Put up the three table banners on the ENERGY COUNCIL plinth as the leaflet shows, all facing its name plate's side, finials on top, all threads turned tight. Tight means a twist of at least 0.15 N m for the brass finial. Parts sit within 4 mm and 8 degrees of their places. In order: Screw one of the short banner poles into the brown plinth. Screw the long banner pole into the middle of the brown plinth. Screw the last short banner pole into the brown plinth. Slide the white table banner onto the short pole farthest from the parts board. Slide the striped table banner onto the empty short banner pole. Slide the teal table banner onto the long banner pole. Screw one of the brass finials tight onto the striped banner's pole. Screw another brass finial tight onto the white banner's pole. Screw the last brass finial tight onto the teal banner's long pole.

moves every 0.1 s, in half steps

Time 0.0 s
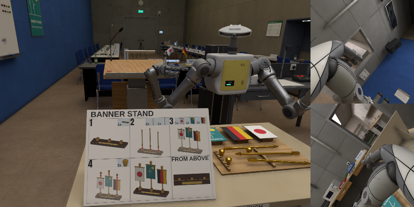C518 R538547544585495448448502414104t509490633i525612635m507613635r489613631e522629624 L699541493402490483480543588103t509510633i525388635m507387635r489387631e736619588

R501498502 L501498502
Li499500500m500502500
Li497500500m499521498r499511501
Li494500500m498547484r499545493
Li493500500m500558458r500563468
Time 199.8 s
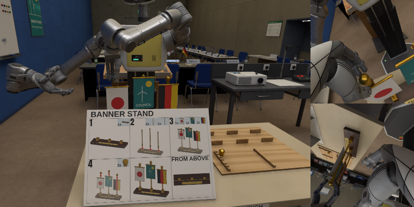C518 R390556502594467492534593516104t509490633i525612635m507613635r489613631e346566587 L457551490502600500538499408032t515474634i525425635m506425635r489426631e527482513

L503496505499396502500
L503496505499396504500i500501500
L503494505499398504500
L503496505499400504500e564442524
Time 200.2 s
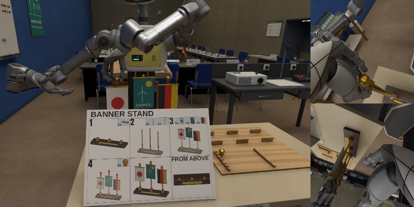C518 R390556502594467492534593516104t509490633i525612635m507613635r489613631e346566587 L457551490502600500591498458032t515474634i525426635m506425635r489425631e547473515

L503496503499414504500
L503496503499434504500t500499500m500501500r500501500
L503498503499464502500t501495500i500503500m500505500r500505500
L501498502i500504500
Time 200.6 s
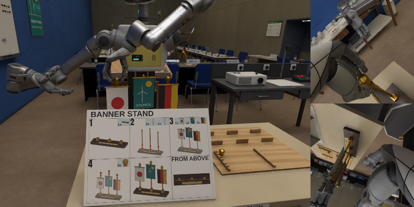C518 R390556502594467492534593516104t509490633i525612635m507613635r489613631e346566587 L457551491501600500600499496027t515471634i525427635m506428636r489428631e552463520

L501498502499502502500t501495500m500505500r500505500
L501498502499506502500t501496500i500504500m500505500r500505500
L503498503499520502500t501496500i500504500
L503498503500538500500t500501500m500501500
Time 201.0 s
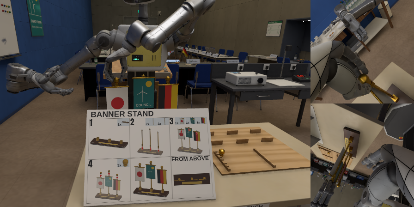C518 R390556502594467492534593516104t509490633i525612635m507613635r489613631e346566587 L457551491500600500599500486019t516468635i525432635m506432636r489433631e553465519

L501498502500562500500t501490497i499503499m500504498r500504500
L499500502500584500500t502477492i498509497m500507497r500503500
L500500500500596500500t503470489i498513495m500509496
L499498502501598498500t502474490
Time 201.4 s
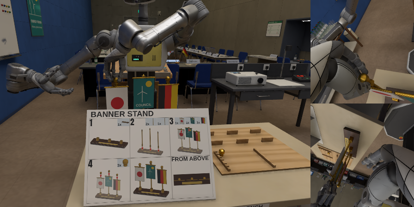C518 R390556502594467492534593516104t509490633i525612635m507613635r489613631e346566587 L457551490499600500573500432016t516464634i524433635m506432636r489436631e545476514

L499498504501598498500t502475491i499514495m500510496r500501500
L499500504501600498500t502477491i499513495
L501500504501600498500t501479492i499512496
L501500504499596498500t501480493i498511497m500509497e386522517
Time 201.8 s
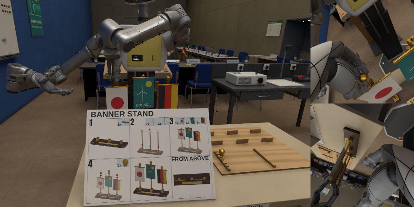C518 R390556502594467492534593516104t509490633i525612635m507613635r489613631e346566587 L457551490499600501510501401015t516464634i525433635m506432636r489437631e525484513

L501498504499582498500t501482494i498510497
L501498504499562498500t501483494
L501500504499536498500t500484495i499509497m500508497
Lt500485495
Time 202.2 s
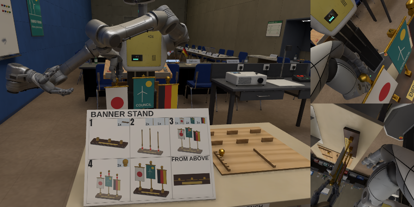C518 R390556502594467492534593516104t509490633i525612635m507613635r489613631e346566587 L456551490500600501473501404016t516465634i525433635m506432636r489437631e512485516

Lt500487496i499507498m500507497
Lt500491498i499505499m500506498
Lt500492498i499504499m500505498
L503498503500502500500t500496499i500502499m500502499
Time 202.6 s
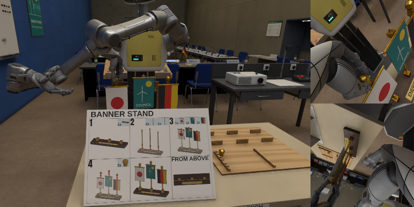C518 R390556502594467492534593516104t509490633i525612635m507613635r489613631e346566587 L456551490500600500472500404017t516466634i525433635m506432636r489437631e511485516

L503500503500504500500t500499500i501500500m500499500
L503500503500506500500t500500499i500499500r500499500
Lm500499500r500498500
L503498505500486500500t500501500i500499500m500499500
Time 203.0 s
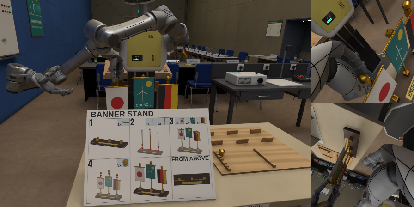C518 R390556502594467492534593516104t509490633i525612635m507613635r489613631e346566587 L456551490500600501470501404020t516467634i525431635m506430636r489436631e511486517

L503498505500464500500t500502500i500498500m500498500r500497500
L503498503498436499500t499506500i500494500m500494500r500493500
L506498502498412499500m500495500r500490500
L505498503499400502500e597480485
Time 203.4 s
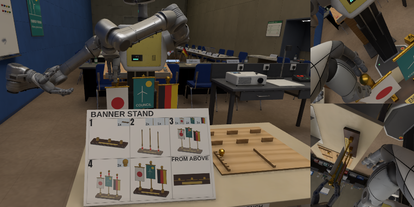C518 R390556502594467492534593516104t509490633i525612635m507613635r489613631e346566587 L456551490502600500521499402031t515473634i525426635m506425636r489427631e522484514

L505496503501398502500i500499500m500500499
L505496503501398502500
L503496505499398504500
L503498505499396504500
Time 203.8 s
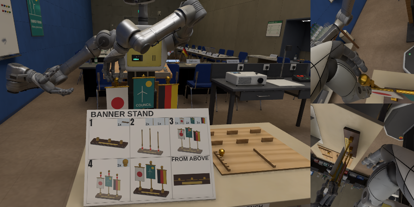C518 R390556502594467492534593516104t509490633i525612635m507613635r489613631e346566587 L457551490502600500581499442031t515473634i525425635m506425635r489425631e543477514

L503496505499398504500
L503496503499414504500
L503496503499436502500r500501500
L501498502499464502500t500497500i500504500m500504500r500505500
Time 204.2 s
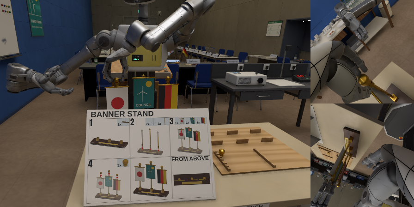C518 R390556502594467492534593516104t509490633i525612635m507613635r489613631e346566587 L457551491501600501600499491031t515473634i525425635m506425635r489425631e552465519

L501498502t501493500
L501498502499502502500t501492500i500504500m500504500r500505500
L503498503500508500500t500497500i500504500m500504500r500505500
L503498503500520500500t500498500i500504500m500504500
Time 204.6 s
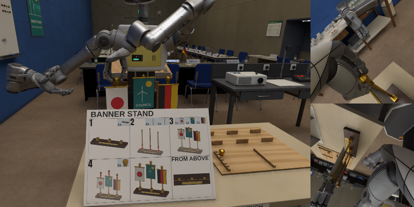C518 R390556502594467492534593516104t509490633i525612635m507613635r489613631e346566587 L457551491500600501600500492020t516467634i525431635m506430635r489432631e553464519

L501498502498538499500i500501500m501500500r500503500
L501500502500562500500t501485496i499507498m500502499
L499500502500584500500t503473490i498513495m500506497e453560475
L500500500500596500500t504468486i498518493m500510496
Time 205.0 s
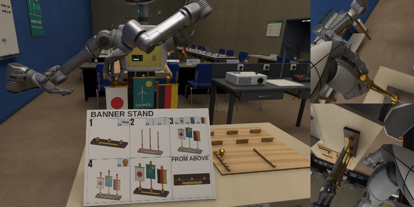C518 R390556502594467492534593516104t509490633i525612635m507613635r489613631e346566587 L457551490500600500584500446015t516463633i525433635m506430635r489434631e549474515

L499498502500598500500t503471487i498517493
L499498502501598498500t503472488i497518494m500512496r500502500
L501498504501598498500t502473489i497517494
L501498504501598498500t502475490i497515495
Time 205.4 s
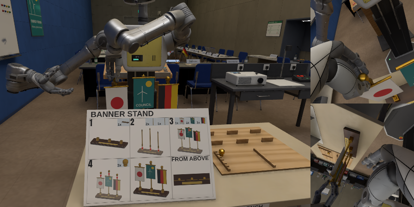C518 R390556502594467492534593516104t509490633i525612635m507613635r489613631e346566587 L457551490499600500528501404014t516463633i526434635m506430635r489436631e531483513

L501500504499598498500t502477491i497514495m500510496
L499498504499582498500t501480493i497512496
L499498504499562498500t501484494i498510497m500508497
L503498505499538498500t500493498i500504499m500503499
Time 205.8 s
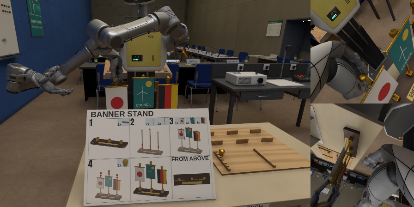C518 R390556502594467492534593516104t509490633i525612635m507613635r489613631e346566587 L456551490499600501475501403015t516463633i525433635m506430635r489436631e514487515

L505498505499518498500t500499500i501500500m500499500
L503500503499508498500t500500499r500499500
Lt500500499i500499500m500499500r500498500
L501500504498486499500m500499500e498500499
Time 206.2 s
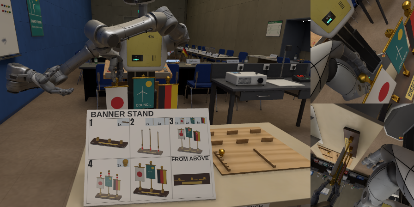C518 R390556502594467492534593516104t509490633i525612635m507613635r489613631e346566587 L456551490500600501469501405019t516465633i526432635m506428636r489435631e511487516

L503498503500462500500t500501500i499497500m500498500r500497500
L505498503500436500500t499507501i499493500m500494500r500493500
L506498502499414502500t499509501i499493500m500495500r500491500
L505498503499400502500t499506501i500497500m500498500
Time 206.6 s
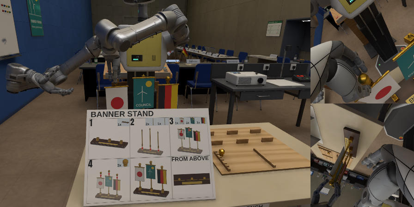C518 R390556502594467492534593516104t509490633i525612635m507613635r489613631e346566587 L456551490501600500520500402032t515472634i525425635m506423636r489427631e522485514

L505496503499396502500m500502499e604472491
L503496505499396502500
L503494505499398502500m500502500
L503496505501398504500
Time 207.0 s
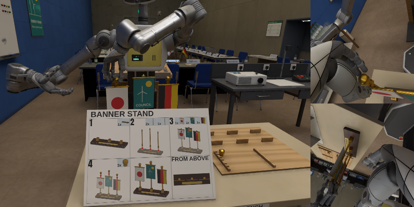C518 R390556502594467492534593516104t509490633i525612635m507613635r489613631e346566587 L457551490502600500582498442031t515473634i525426635m506425635r489425631e543477514

L503496503499398504500
L503496503499414504500
L503496505499436504500t500499500i500501500m500501500r500501500
L503498505499464502500t501496500i500504500m500505500r500505500
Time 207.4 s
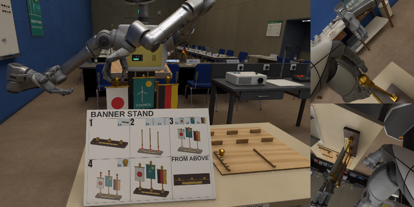C518 R390556502594467492534593516104t509490633i525612635m507613635r489613631e346566587 L457551491501600500600499491031t515473634i525426635m506426635r489425631e552465519

L501498502499488502500t501495500i500505500m500505500
L501498502499502502500i500505500m500505500r500505500
L503498503500506500500t501496500i500505500m500505500r500505500
L503498503500520500500t501496500
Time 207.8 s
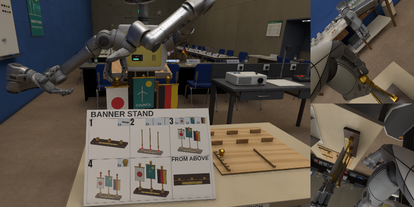C518 R390556502594467492534593516104t509490633i525612635m507613635r489613631e346566587 L457551491500600500600500493020t515469634i525433635m506432636r489433631e553465519

L501498502500538500500t501491498i499504499m500503499r500505500
L501498502500562500500t502479493i498509496m500505497
L500498500500584500500t503473489i498513495m500508496
L500498500500596500500t502477491i499512495
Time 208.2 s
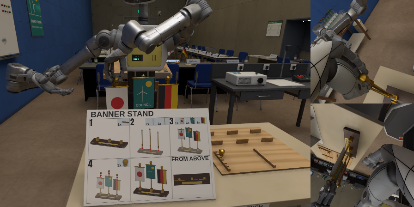C518 R390556502594467492534593516104t509490633i525612635m507613635r489613631e346566587 L457551490500600500584500446016t516465633i525433635m506431636r489437631e549474515

L499498502500598500500t502477492i498514495m500511496r500502500e409550484
L499498504500598500500t502478492
L499498504501598498500t501478492
L499498504501598498500t501479492i499513496m500510496
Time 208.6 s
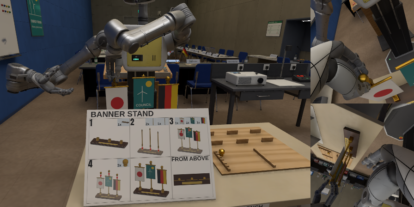C518 R390556502594467492534593516104t509490633i525612635m507613635r489613631e346566587 L457551490499600500528501404016t516465634i524434635m506432636r489438631e531484513

L501498504499596498500t501480493i499512496m500509496
L501498504499582498500t501481494i499511497
L501498504499562496500t500482494
L503498505499536498500t500483495i498510497m500509497
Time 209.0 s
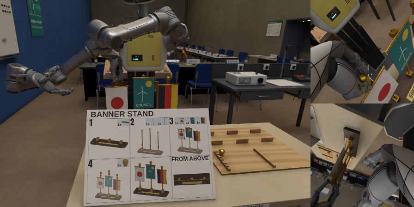C518 R390556502594467492534593516104t509490633i525612635m507613635r489613631e346566587 L456551490500600501475501403016t516465634i525434635m507432636r489438631e514487515

L503498505499514498500t500484495i499509497m500508497
Lt500489497i499506498m500507498
Lt499491498i499505499m500506498
Lt499492498i499504499m500505498
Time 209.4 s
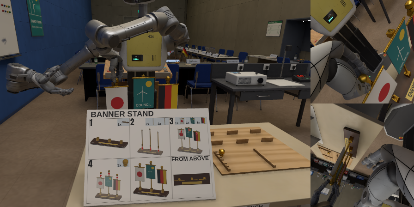C518 R390556502594467492534593516104t509490633i525612635m507613635r489613631e346566587 L456551490500600501472501404017t516467634i525434635m507432636r489438631e512487516

L501498504500502500500t500496499i500502499m500502499
L501498502500504500500t500499500i501500500m500499500
L503498503500504500500t500500499i500499500r500499500
Lm500499500r500498500
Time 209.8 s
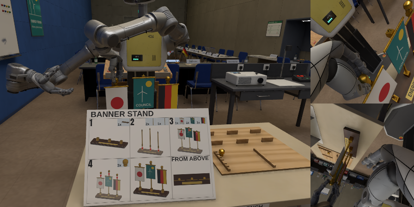C518 R390556502594467492534593516104t509490633i525612635m507613635r489613631e346566587 L456551490501600501470501405020t516468634i525433635m507430636r489438631e511487516

L503500503498488499500t500501500i500499500
L503498503498464499500t500502500i500498500m500498500r500497500e521502493
L505498503499436502500t499506500i500493500m500494499r500493500
L505498503499414502500m500495499r500490500
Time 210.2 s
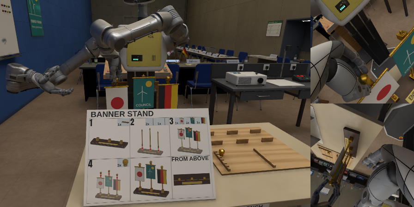C518 R390556502594467492534593516104t509490633i525612635m507613635r489613631e346566587 L456551490501600500502500400028t515472634i525428635m507426636r489432631e517486515

L505498503499402502500t499503500r500491500e595482484
L505496503499396502500
L503496505501396502500
L503496505501398504500m500501500
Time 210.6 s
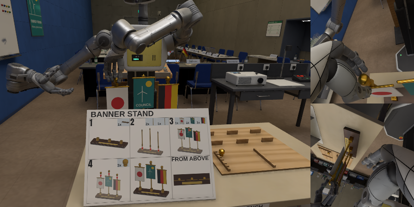C518 R390556502594467492534593516104t509490633i525612635m507613635r489613631e346566587 L457552490502600500569499428032t515473634i525425635m507425635r489425631e538480513

L503496505499398504500e583452516
L503496505499398504500
L503496505499414504500
L503496505499436504500i500501500m500501500r500501500
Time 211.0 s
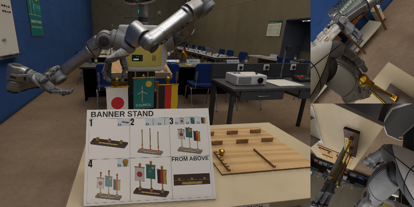C518 R390556502594467492534593516104t509490633i525612635m507613635r489613631e346566587 L457551491501600500599499486031t515473634i525425635m507426635r489425631e552468517

L501496502499464502500t501496500i500504500m500504500r500505500
L501498502i500505500m500505500
L501498502500502500500t501496500i500505500m500505500r500505500
L503498503500508500500t500497500i500505500m500505500r500505500
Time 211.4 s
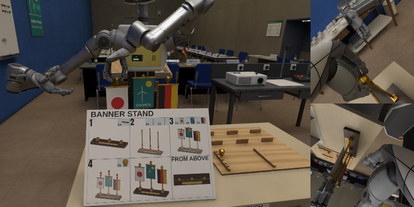C518 R390556502594467492534593516104t509490633i525612635m507613635r489613631e346566587 L457551491501600500600499495022t515469634i525431635m507431635r489431631e553464519

L501498502499520502500t500497500i500504500
L501498502499538502500t500499500i499502500m500501500
L501500502500562500500t501486496i499507497m500504498r500504500
L501498502500584500500t503474491i498514495m499507497
